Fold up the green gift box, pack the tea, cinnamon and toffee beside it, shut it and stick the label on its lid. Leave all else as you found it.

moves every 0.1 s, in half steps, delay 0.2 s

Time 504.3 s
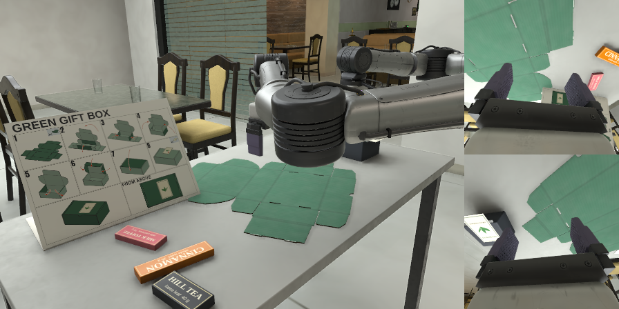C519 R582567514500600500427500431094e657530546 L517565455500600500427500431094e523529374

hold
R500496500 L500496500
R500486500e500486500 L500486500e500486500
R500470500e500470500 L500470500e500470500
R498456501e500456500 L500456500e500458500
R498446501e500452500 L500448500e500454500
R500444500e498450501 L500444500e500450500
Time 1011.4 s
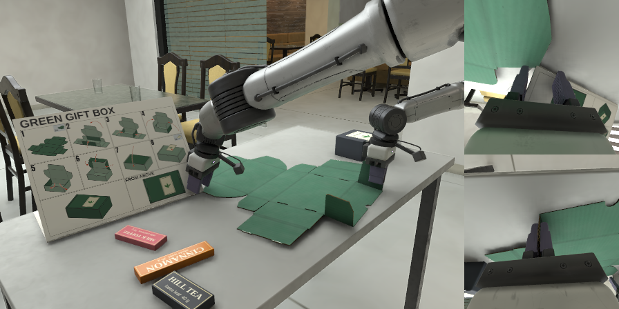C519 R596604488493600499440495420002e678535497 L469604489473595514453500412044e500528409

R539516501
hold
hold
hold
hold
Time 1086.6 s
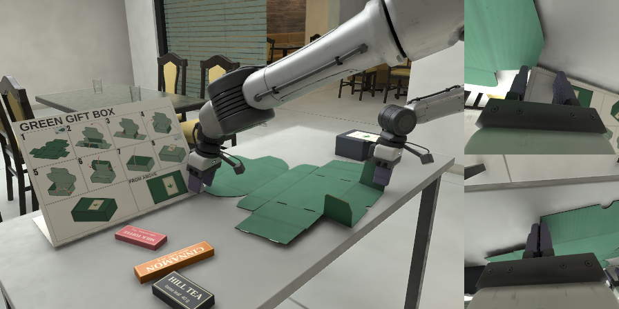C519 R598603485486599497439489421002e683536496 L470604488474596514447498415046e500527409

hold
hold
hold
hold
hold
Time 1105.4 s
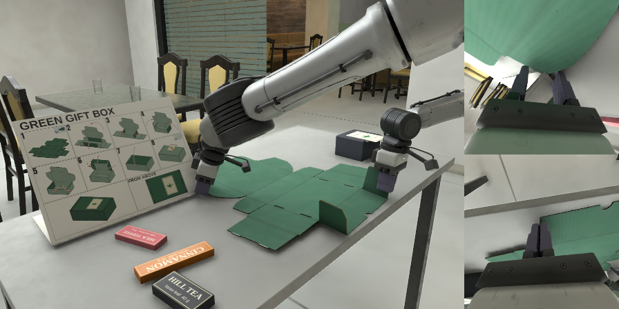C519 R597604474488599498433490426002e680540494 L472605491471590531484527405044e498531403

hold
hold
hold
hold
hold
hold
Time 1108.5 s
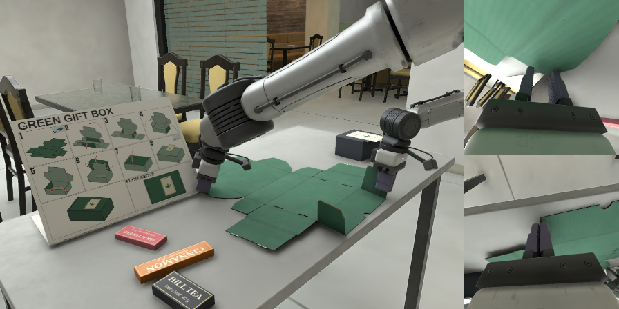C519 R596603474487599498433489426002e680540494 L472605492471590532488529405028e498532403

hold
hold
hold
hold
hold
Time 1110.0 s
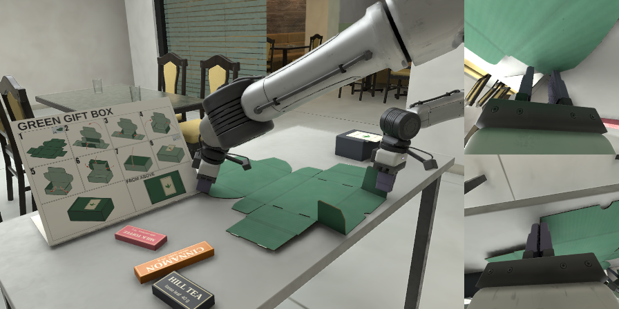C519 R596603474487599497433489426002e680540494 L472605492471590532488530405028e498532402

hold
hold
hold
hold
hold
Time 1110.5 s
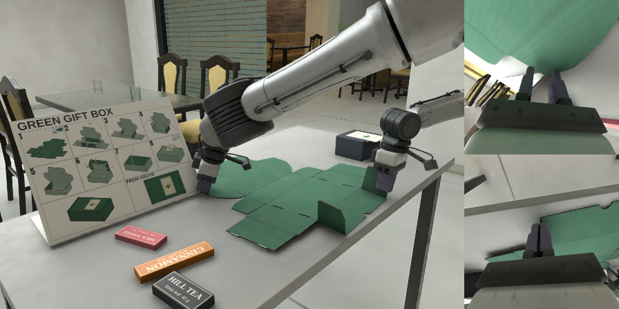C519 R596603474487599498433489426002e680540494 L472605491471590532488529405028e498532402

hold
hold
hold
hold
L494508495500504500516
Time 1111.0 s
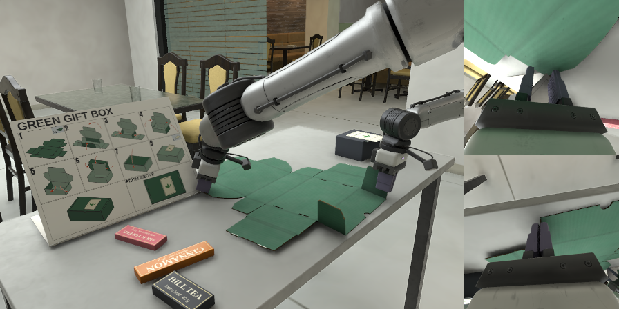C519 R596603474487599497433489426002e680540494 L472605491471590531489529405028e498532402

L492508494497508500500
L490506493497510500500
L492504494496510499500
L491504496496510499500
L494500498496512499500
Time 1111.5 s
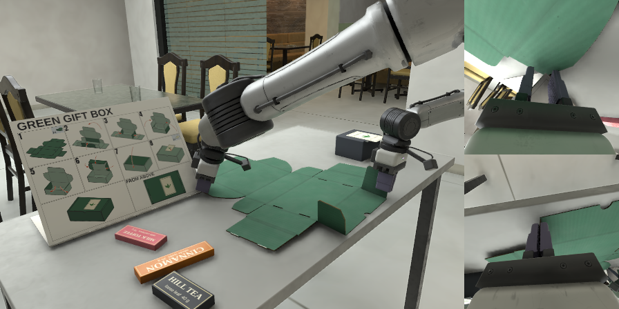C519 R596603474487599497433489426002e680540494 L472605491473591531484528405032e498531402

L494498498496512499500
L495498496496510499500
hold
L497502498500502500500
L497502500
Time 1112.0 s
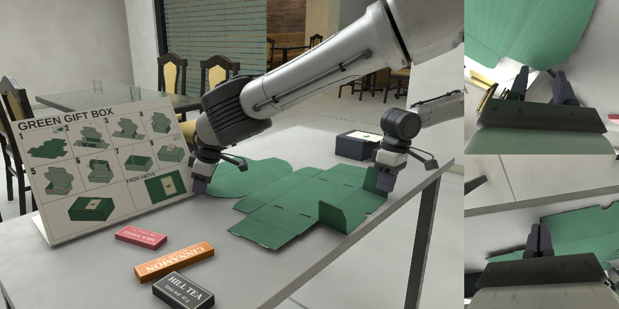C519 R597603474488599497433490426002e680540494 L471604490477593530475524406044e497530402

hold
hold
L498502499
hold
hold
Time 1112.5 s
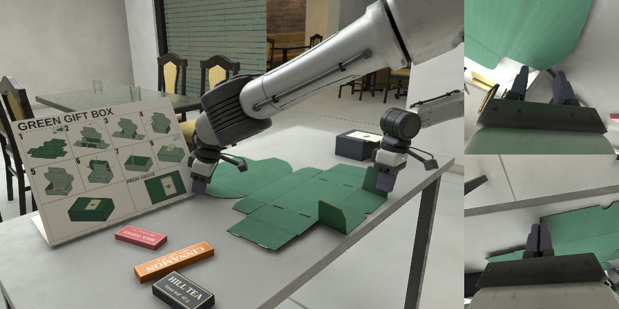C519 R596603474488599498433490426002e680540494 L471604490477593530474523406044e498530402

hold
hold
hold
hold
hold
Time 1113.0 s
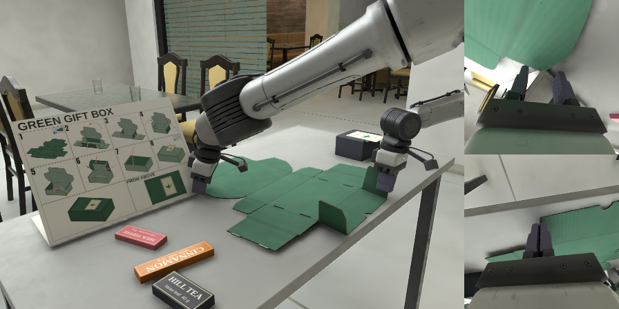C519 R597603474488599498433490426002e680540494 L471604490477593530474523406044e497530402

hold
hold
hold
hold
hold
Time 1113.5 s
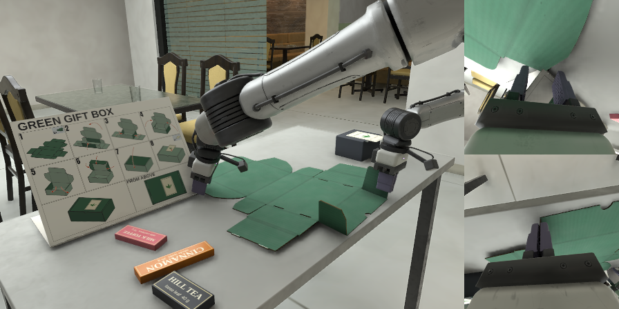C519 R596603474488599498433490426002e680540494 L471604490477593530474524406044e497530402

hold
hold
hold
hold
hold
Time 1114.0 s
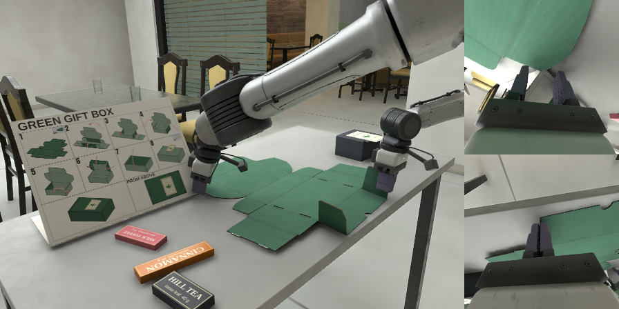C519 R596603474488599498433490426002e680540494 L471604490477593530474523406044e497530402

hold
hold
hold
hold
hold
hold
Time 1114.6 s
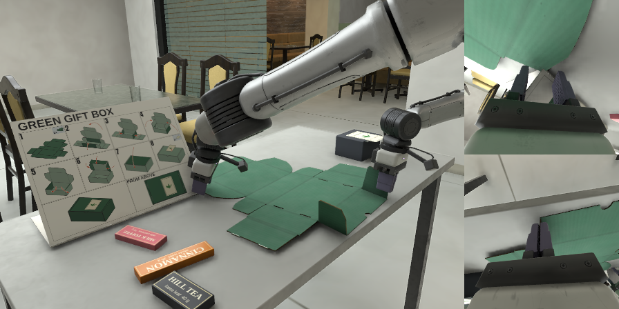C519 R596603474488599498433490426002e680540494 L471604490477593530474524407044e497530402

L497504500
L498506499503496500500
L498506499
R504502501 L500508497503496500500
L500508497
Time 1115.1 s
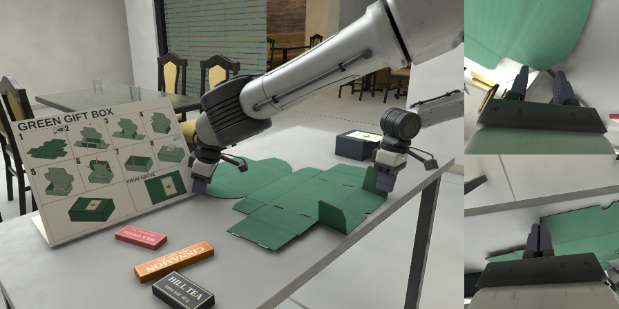C519 R596603474488599498433490426002e680540494 L471605490477592530474524406044e497530402

L500510497502496501500
R503500500 L500508500503496502500
L501508498
L501508498503498500500
L500506497503496500500
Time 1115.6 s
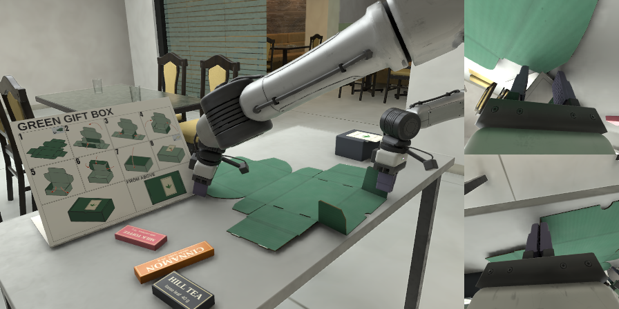C519 R596604474488599498433490426002e680540494 L471606489475592531477525406044e498531401

hold
hold
L499504502
hold
hold
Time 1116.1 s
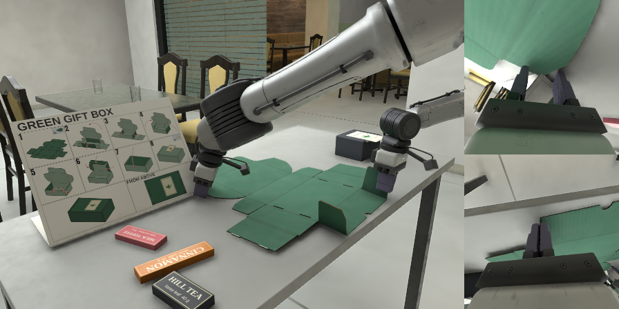C519 R596604474488599497433490426002e679540494 L472606489474591532479526406044e498532400

hold
hold
hold
hold
hold
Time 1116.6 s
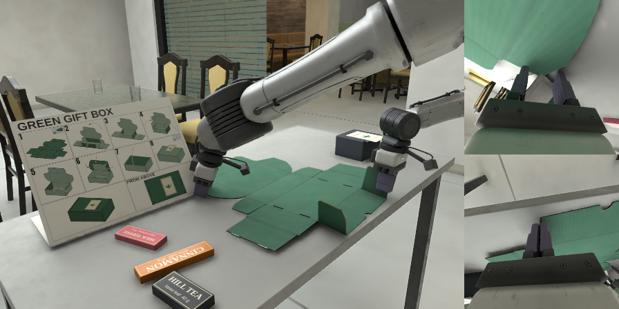C519 R596603474488599498433490426002e679540494 L472606489474591532479526406044e498532401

hold
hold
hold
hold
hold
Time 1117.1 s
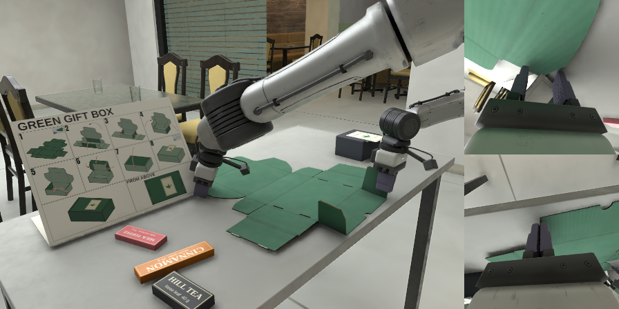C519 R596603474488599498433490426002e679540494 L472606489474591531479526406044e498532401

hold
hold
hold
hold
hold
